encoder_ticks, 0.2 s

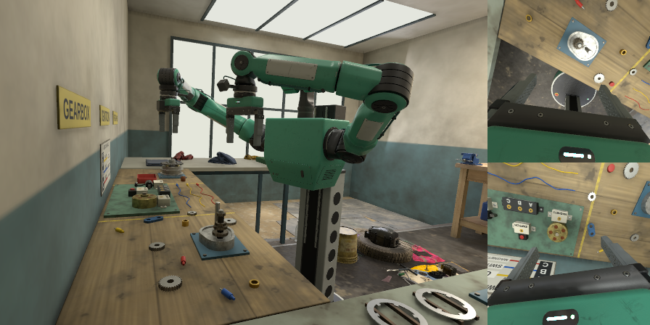R joints 130 47 -111 94 -63 97 -136, 575 -293 337, 0 0 -100, 0 100 0, 110. L joints 119 37 -97 97 -66 98 -120, 561 163 324, 0 0 -100, 0 -100 0, 110. Torso joints 553. Base. Camera 1081 770 360, -65 -75 -12, -76 65 5
3527,2581,783,3118,1330,3155,499,110,3403,2469,950,3151,1300,3166,686,110,553,0,0,2048

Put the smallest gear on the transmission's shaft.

3526,2577,783,3116,1330,3155,501,110,3402,2472,949,3150,1300,3166,683,110,553,8,35,1998
